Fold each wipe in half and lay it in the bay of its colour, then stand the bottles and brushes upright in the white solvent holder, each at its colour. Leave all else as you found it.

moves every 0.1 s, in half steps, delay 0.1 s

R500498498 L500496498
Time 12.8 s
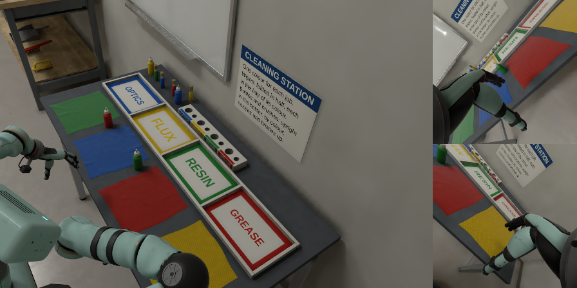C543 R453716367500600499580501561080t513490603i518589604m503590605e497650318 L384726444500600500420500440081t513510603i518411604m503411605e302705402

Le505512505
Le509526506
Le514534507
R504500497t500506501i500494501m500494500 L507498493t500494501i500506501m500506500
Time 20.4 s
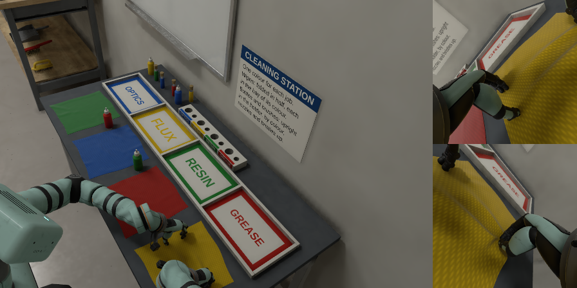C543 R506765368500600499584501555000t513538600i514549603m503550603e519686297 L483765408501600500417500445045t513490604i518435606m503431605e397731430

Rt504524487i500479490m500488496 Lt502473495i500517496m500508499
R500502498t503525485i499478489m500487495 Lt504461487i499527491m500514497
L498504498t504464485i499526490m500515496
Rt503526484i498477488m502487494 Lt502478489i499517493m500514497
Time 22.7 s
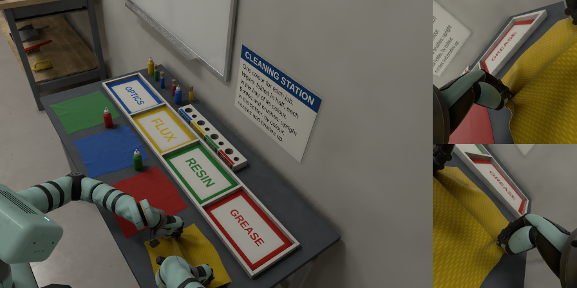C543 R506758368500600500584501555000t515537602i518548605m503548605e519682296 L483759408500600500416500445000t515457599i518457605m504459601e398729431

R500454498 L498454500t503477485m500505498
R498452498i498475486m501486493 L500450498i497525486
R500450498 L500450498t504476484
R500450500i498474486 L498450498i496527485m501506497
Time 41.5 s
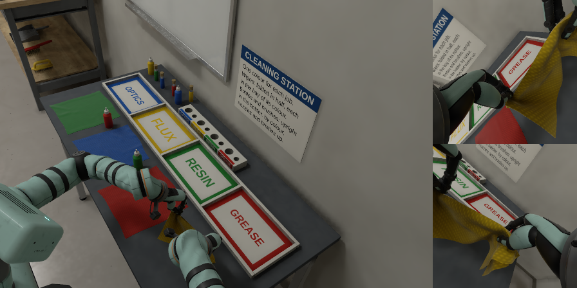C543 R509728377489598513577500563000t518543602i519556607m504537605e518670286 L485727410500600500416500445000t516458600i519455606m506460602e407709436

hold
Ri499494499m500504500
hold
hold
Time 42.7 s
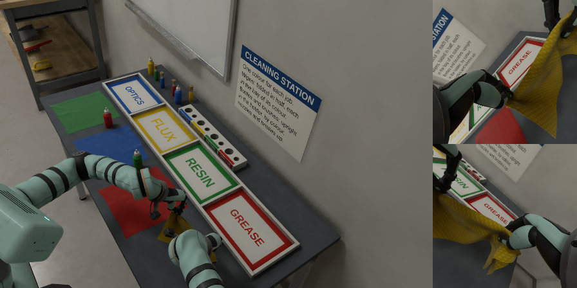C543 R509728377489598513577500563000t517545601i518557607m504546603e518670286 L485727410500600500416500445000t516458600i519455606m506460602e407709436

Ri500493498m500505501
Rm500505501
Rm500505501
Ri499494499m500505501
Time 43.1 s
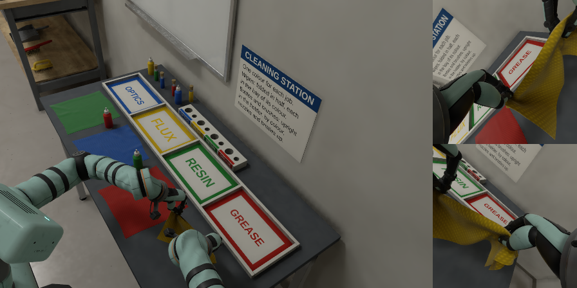C543 R509728377489598513577500563000t515544601i519555606m504551604e518670286 L485727410500600500416500445000t516458600i519455606m506460602e407709436

Rm500506501
Rm500506501
Ri499493499m500506501
hold
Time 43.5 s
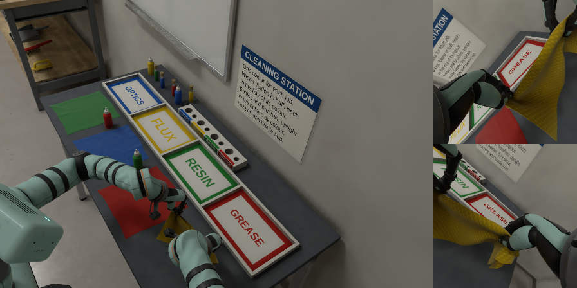C543 R509728377489598513577500563000t514544601i518554607m504558605e518670286 L485727410500600500416500445000t516458600i519455606m506460602e407709436

Ri500493498
Ri500493498
hold
Ri499493498
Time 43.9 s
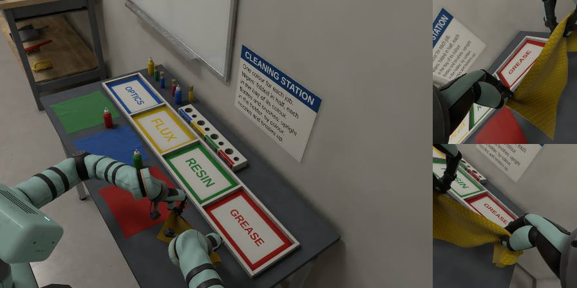C543 R509728377489598513577500563001t514544601i519553607m504561605e518670286 L485727410500600500416500445000t516458600i519455606m506460602e407709436

hold
hold
hold
hold
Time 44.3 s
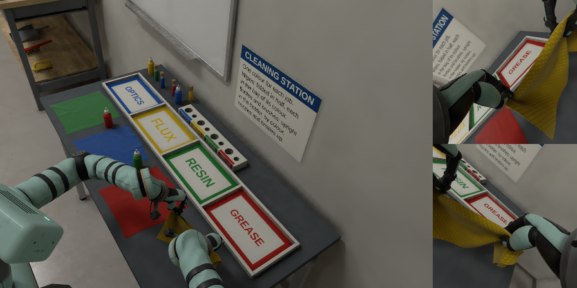C543 R509728377489598513577500563001t514544601i519553607m504561605e518670286 L485727410500600500416500445000t516458600i519455606m506460602e407709436

hold
hold
hold
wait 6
R500490500 L500488500
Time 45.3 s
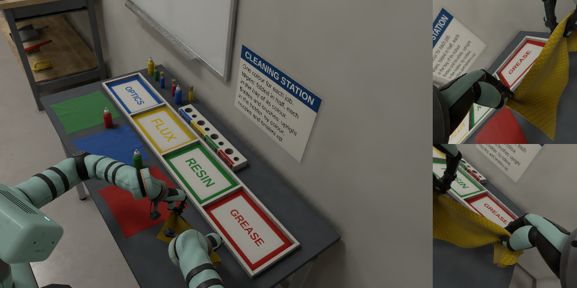C543 R509728377489598513577500563001t514544601i518553607m504561605e518670286 L485727410500600500416500445000t516458600i519455606m506460602e407709436

R502480500500502500500 L504476499
R504472501500502498500 L506464501500498500500
R507466503500502498500 L509456502
R509462502498504498500 L509450502
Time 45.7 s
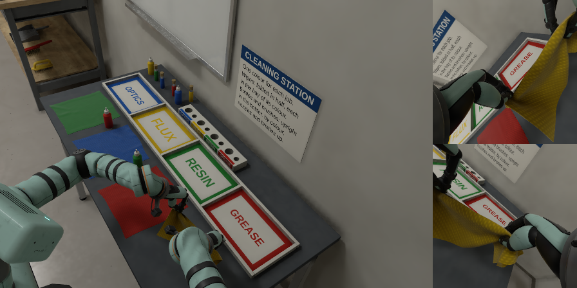C543 R510725378489599513578500563001t514544601i518553607m504561605e518668286 L486723410500600500417500445000t516458600i519455606m506460602e408705436

R509462502498504498500 L511448502
R509460504 L511448502500498500500
R509460504500504500500 L511448504
R509460504500504498500 L511446504502498498500e519474492
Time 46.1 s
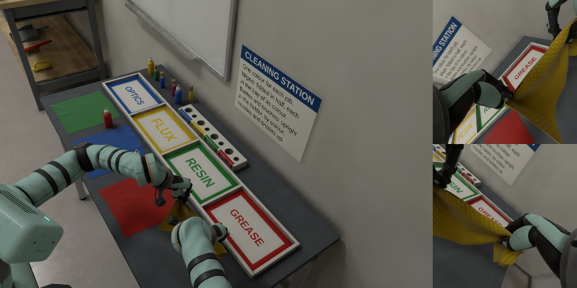C543 R513717379490599512579500561001t514544601i518553607m504561605e517664286 L489712411500600500417500444000t516458601i519455606m506460602e412697436

R507460503498504498500 L509448502e518476490
R507462503 L509454502500498500500e516474491
R507468503500502498500 L506460501e515476491
R504476501 L504468501
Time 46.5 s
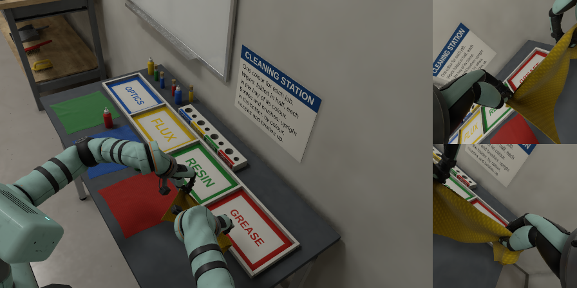C543 R515708380491599511581500559001t514544601i518553607m504561605e515660287 L491702412500600500418500443000t516458601i519455606m506460602e415690434

R502482502 L502476500
L500488500
R498494498
R498496498 L498496498
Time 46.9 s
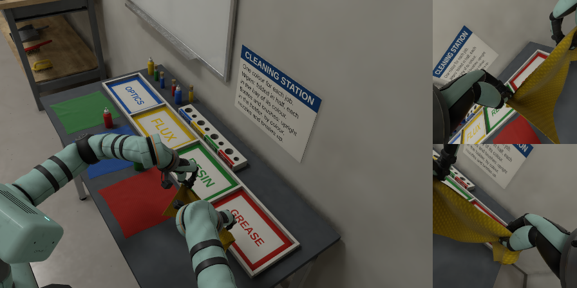C543 R516705380492599511581500558001t514544601i518553606m504561605e515659288 L492697412500600500418500443000t516458601i519455606m506460602e416687433

hold
R498498498500502500500
hold
hold
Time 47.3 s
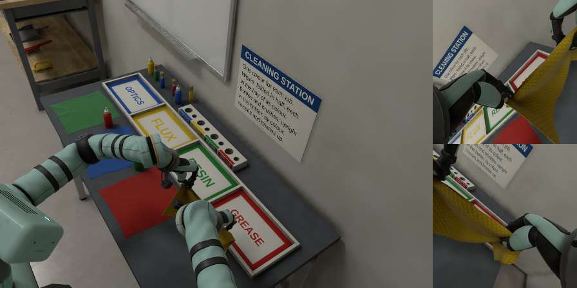C543 R516705380492599511582500558001t514544601i518553606m504561605e514658288 L492697412500600500418500443000t516458601i519455606m506460602e416687433

B500503500
B501508500
B503515500
B504522500
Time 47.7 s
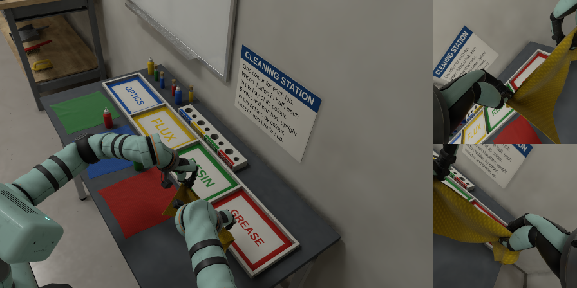C543 R515705381492599512582500557001t514544601i518553606m504561605e514658289 L492697413500600500418500443000t516458601i519455606m506460602e415687435

B505529500
B506535500
B507541500
B507547500
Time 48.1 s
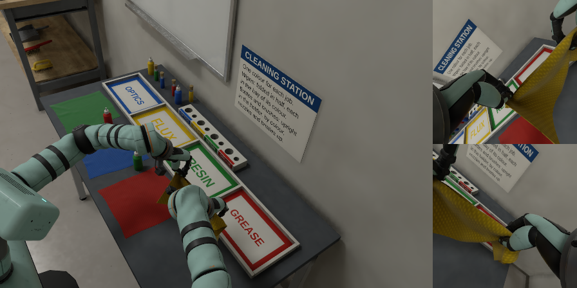C543 R509705393492599512582500557001t514544601i518553606m504561605e508658300 L486697425500600500418500443000t516458601i519455606m506460602e409687446

B508552500
B509556501
B510560501
B510563500
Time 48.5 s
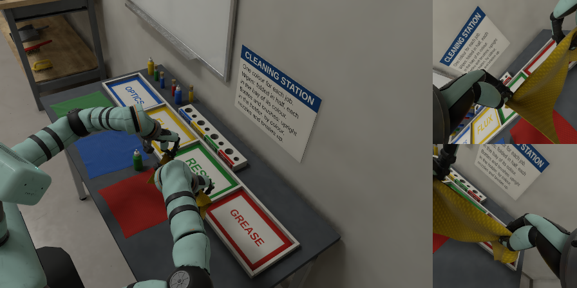C543 R498705413492599512582500558001t514544601i518553606m504561605e497658321 L475697445500600500418500443000t516458601i519455606m506460602e399687466

B511566500
B511568500
B511569500
B511570500
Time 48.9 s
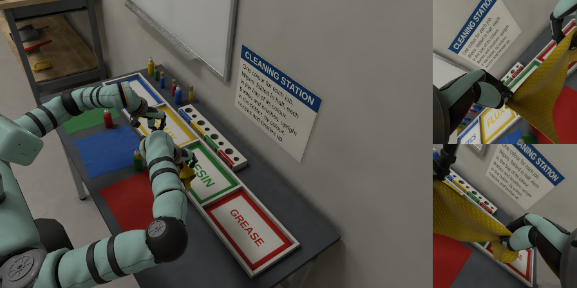C543 R485705439492599512582500558001t514544601i518553606m504561605e483658347 L461697471500600500418500443000t516458601i519455606m506460602e385687492

B512570500
B512569500
B511567501
B510565501
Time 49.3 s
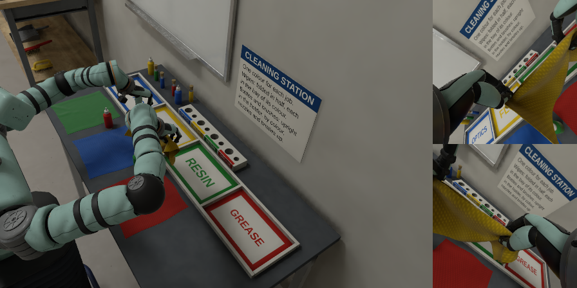C543 R470705467492599511582500558001t514544601i518553606m504561605e468658374 L446697499500600500418500443000t516458601i519455606m506460602e370687520

B510563500
B510559500
B509555500
B508550500
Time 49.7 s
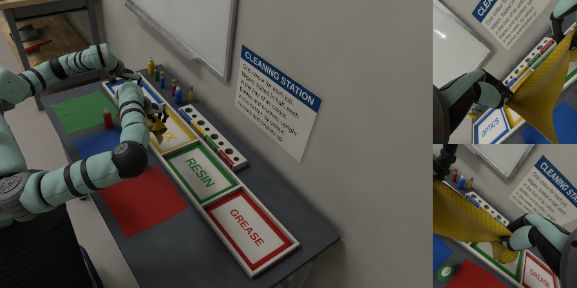C543 R456705493492599511582500558001t514544601i518553606m504561605e455658400 L432697525500600500418500442000t516458601i519455606m506460602e356687545

B507545500
B507539500
B506534500
B504528500
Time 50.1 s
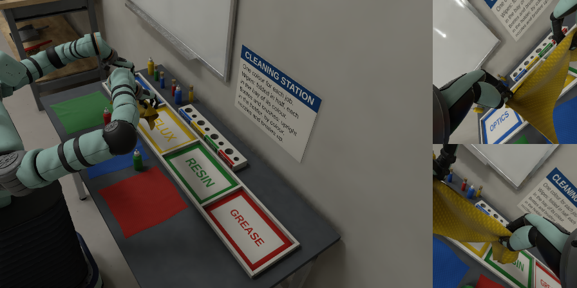C543 R446705511492599511582500558001t514544601i518553606m504561605e445658418 L423697543500600500418500442000t516458601i519455606m506460602e347687563

B503520500
B502513500
B501507500
hold
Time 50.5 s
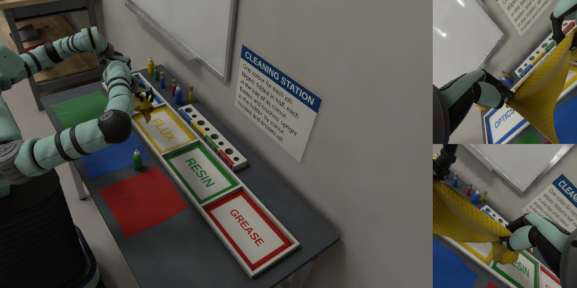C543 R441705520492599511582500558001t514544601i518553606m504561605e441658426 L418697552500600500418500442000t516458601i519455606m506460602e342687572

hold
hold
hold
hold
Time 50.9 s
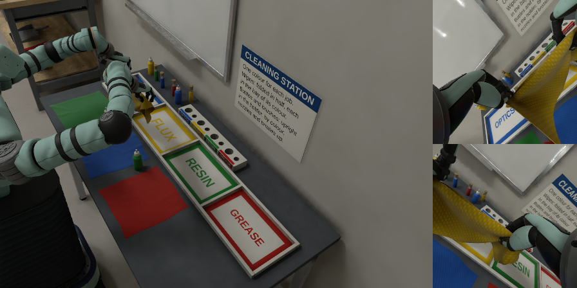C543 R442705519492599511582500558001t514544601i518553606m504561605e440658427 L418697551500600500418500442000t516458601i519455606m506460602e342687572

hold
hold
hold
hold
hold
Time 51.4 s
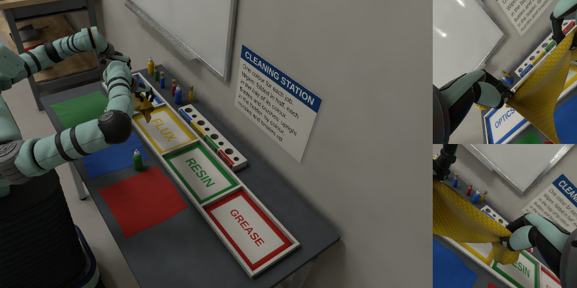C543 R442705520492599511582500558001t514544601i518553606m504561605e441658427 L418697552500600500418500442000t516458601i519455606m506460602e342687572

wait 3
R495502497 L495502497
R493510495 L493508495
R493514493 L491514494
R491516494 L491518494
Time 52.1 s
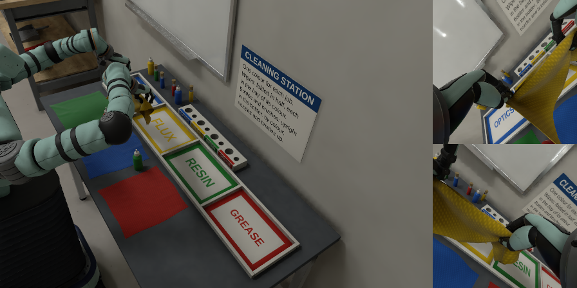C543 R441707519492599511582500558001t514544601i518553606m504561605e441659427 L417699551500600500418500443000t516458601i519455606m506460602e341688573

R491520494498500498500 L491522494
R491524494 L491524494
R488530492 L491528494
R488532492 L491532494
